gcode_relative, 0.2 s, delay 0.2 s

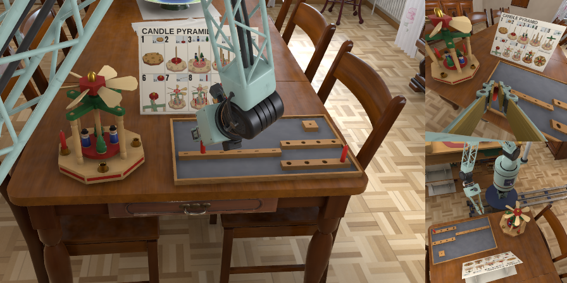R 572 -444 921, 74 21 -65, 29 -96 2, 11. Base. Camera -358 -345 1544, 82 -11 -57, -11 -99 4

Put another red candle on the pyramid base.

G91 G1 X-1.0 Y58.1 Z-0.6 A0.0 B0.0 C5.5 S0.0
